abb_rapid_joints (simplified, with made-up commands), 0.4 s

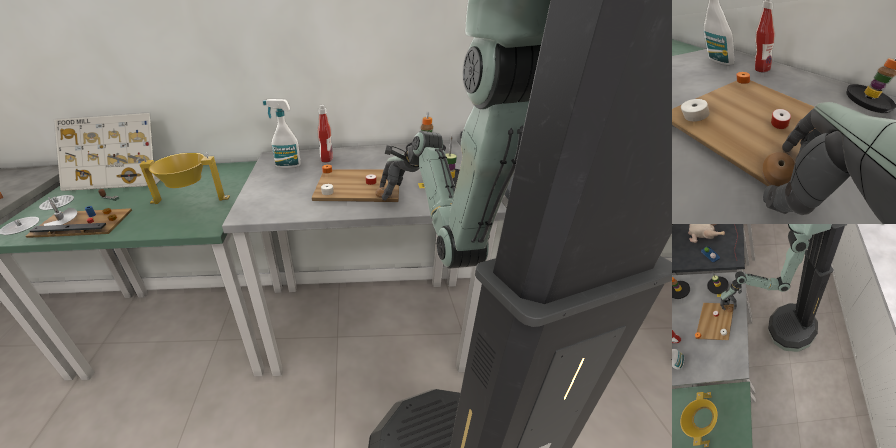R joints 14 6 113 17 -79 15, 614 -25 36, 12 39 -91, 95 -30 0, 38, tips 20 17 148, 20 96 150, 8 53 89, -13 48 80. Torso joints 666. Base. Camera -408 429 620, 81 -21 -54, -30 -95 -7
MoveAbsJ [13.8,5.9,113.4,16.9,-79.5,14.8], v10, fine, tool0;
g_MoveTo 38.2;
Set_thumb [19.8,16.9,148.4];
Set_index [19.9,95.7,150.0];
Set_middle [8.4,52.8,89.1];
Set_ring [-13.3,48.4,79.6];
Set_torso [665.7];
Set_base [0.0,0.0,0.0];

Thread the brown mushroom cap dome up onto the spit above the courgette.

MoveAbsJ [13.7,5.7,113.0,16.9,-78.7,14.6], v10, fine, tool0;
g_MoveTo 16.4;
Set_thumb [19.6,26.3,147.6];
Set_index [19.8,84.4,149.3];
Set_middle [8.4,52.9,88.2];
Set_ring [-13.3,48.3,79.1];
